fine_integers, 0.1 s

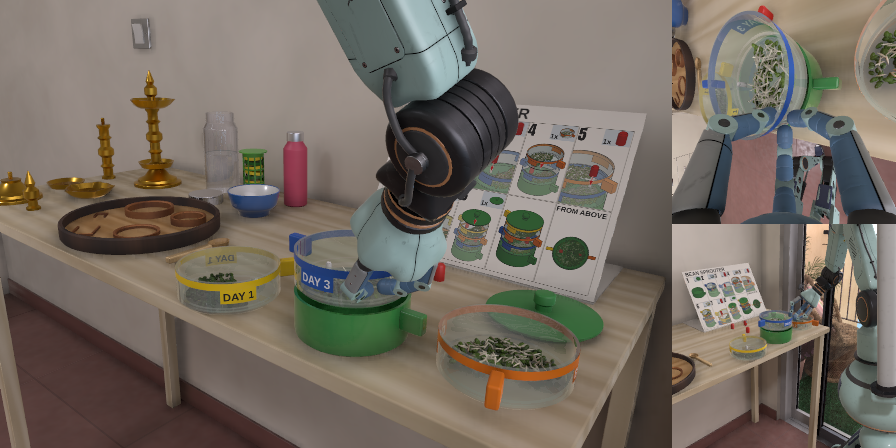R 370 -263 101, 55 37 -75, -60 -45 -66, 11, tips 0 -16 146, 10 7 144, -10 7 144. Base. Camera -176 -416 341, 90 33 -30, 35 -94 2
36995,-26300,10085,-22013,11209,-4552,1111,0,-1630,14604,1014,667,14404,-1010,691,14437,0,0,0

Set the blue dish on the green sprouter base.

36998,-26307,9185,-22042,11178,-4630,0,0,-1206,14397,902,468,14330,-909,476,14368,-23,-13,0
